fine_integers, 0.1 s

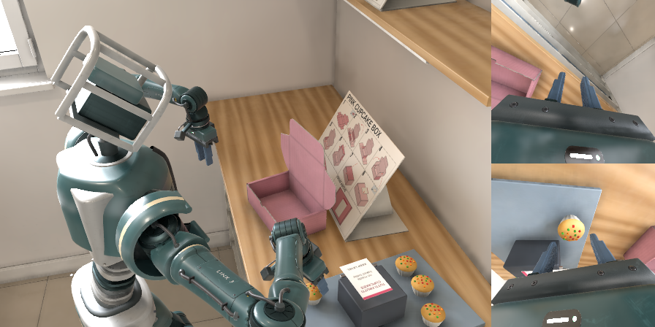R 366 -294 76, 35 5 -94, -13 99 1, 62. L 354 240 156, 5 1 -100, -17 99 0, 30. Base. Camera -154 -966 984, 40 74 -55, 86 -51 -7
36564,-29434,7632,-1731,27773,400,6202,35387,24025,15642,-2642,30829,16,3026,0,0,0

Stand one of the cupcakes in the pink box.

36421,-29405,5489,-1747,27762,402,6032,35394,24022,15637,-2644,30829,19,3026,-3,-16,1
